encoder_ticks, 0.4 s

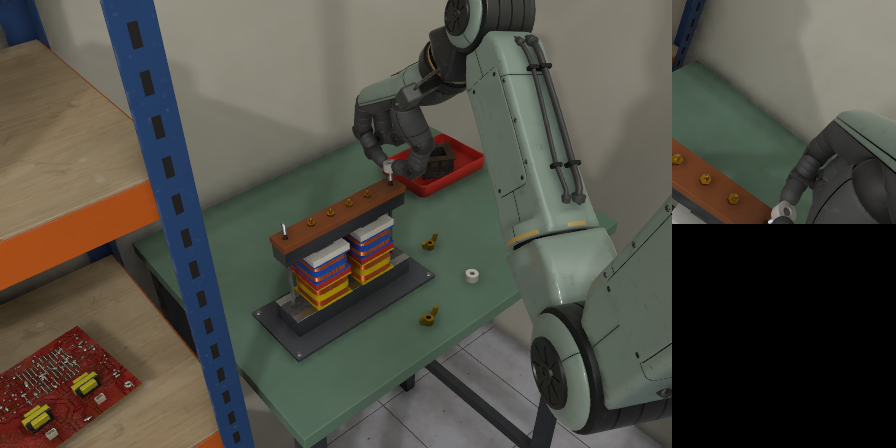R joints 16 16 112 16 -94 -21, 623 -77 971, 0 0 -100, 98 20 0, 4, tips 23 39 128, 24 71 130, 8 54 76, -14 51 67. Torso joints 684. Base. Camera 2 288 1440, 72 -33 -61, -45 -89 -6
2227,2234,3321,2229,977,1808,4,23,39,128,24,71,130,8,54,76,-14,51,67,684,0,0,2048

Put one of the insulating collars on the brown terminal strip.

2227,2227,3315,2229,991,1804,0,23,45,126,25,65,127,8,54,76,-14,51,67,684,0,0,2048
